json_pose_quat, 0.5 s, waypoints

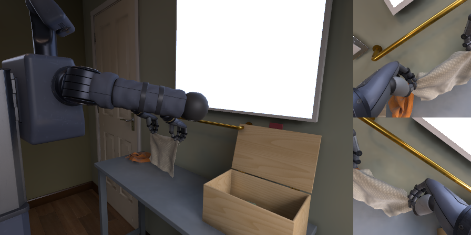R 574 -159 229, 11 13 -99, 99 -14 10, 0, tips 16 44 121, 21 59 125, 5 58 124, -13 56 122, -27 57 109. L 602 37 232, 7 -15 -99, -99 14 -9, 0, tips 17 -43 123, 22 -58 125, 4 -58 125, -13 -53 121, -27 -55 109. Camera -224 -815 506, 77 62 -15, 63 -77 1
{"right": {"position": [0.574, -0.159, 0.229], "rotation": [0.010, -0.751, -0.655, -0.084], "gripper": 0.000, "thumb": [0.016, 0.044, 0.121], "index": [0.021, 0.059, 0.125], "middle": [0.005, 0.058, 0.124], "ring": [-0.013, 0.056, 0.122], "little": [-0.027, 0.057, 0.109]}, "left": {"position": [0.602, 0.037, 0.232], "rotation": [0.022, 0.651, -0.754, 0.079], "gripper": 0.000, "thumb": [0.017, -0.043, 0.123], "index": [0.022, -0.058, 0.125], "middle": [0.004, -0.058, 0.125], "ring": [-0.013, -0.053, 0.121], "little": [-0.027, -0.055, 0.109]}}

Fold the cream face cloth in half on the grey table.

{"right": {"thumb": [0.017, 0.053, 0.117], "index": [0.021, 0.050, 0.121], "middle": [0.005, 0.056, 0.123]}, "left": {"position": [0.601, 0.037, 0.232], "thumb": [0.017, -0.058, 0.116], "index": [0.021, -0.047, 0.121], "middle": [0.005, -0.054, 0.124]}}
